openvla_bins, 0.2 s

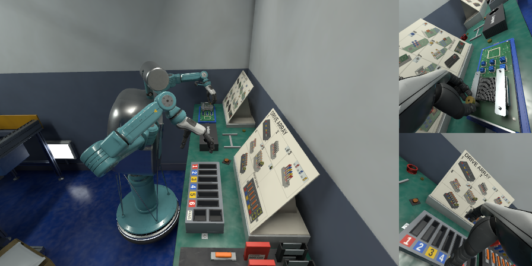R -12 58 799, 3 86 52, 98 7 -18, 96, tips 15 -12 123, 21 106 124, 4 106 125. L 97 -255 1655, 2 85 52, -69 -37 63, 17, tips 16 -30 124, 24 -62 125, 6 -62 125. Base. Camera 701, -3 -86 -52

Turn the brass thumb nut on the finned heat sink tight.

128 128 128 128 128 128 255 128 128 128 128 128 128 128 128 128 128 127 127 126 65 88 53 128 129 128 128 126 128 128 126 128 128 128 128
